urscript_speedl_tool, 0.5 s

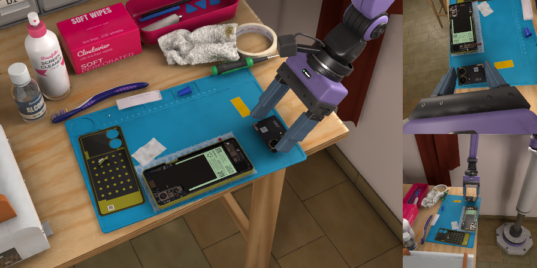R 101 698 555, -57 77 -29, -46 0 89, 65. Camera 730, -1 79 61, 100 2 0

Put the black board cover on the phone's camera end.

speedl(in_tool([0.079, -0.001, 0.011, -0.02, 0.00, 0.01]), a=5)
rq_move(92)
